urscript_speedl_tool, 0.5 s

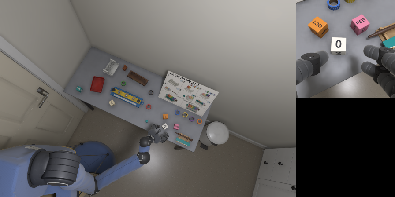R 149 1469 179, 50 78 38, 61 -1 -79, 56, tips 0 -40 176, 15 38 178, -15 38 178. Base. Camera 1593, 3 96 29, 100 -3 0

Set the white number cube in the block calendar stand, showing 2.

speedl(in_tool([-0.002, -0.030, 0.110, 0.03, 0.00, -0.04]), a=5)
rq_move(161)
set_thumb([0.000, 0.000, 0.000])
set_index([0.000, 0.000, 0.000])
set_middle([0.000, 0.000, 0.000])
set_base([0.000, 0.000, 0.000])
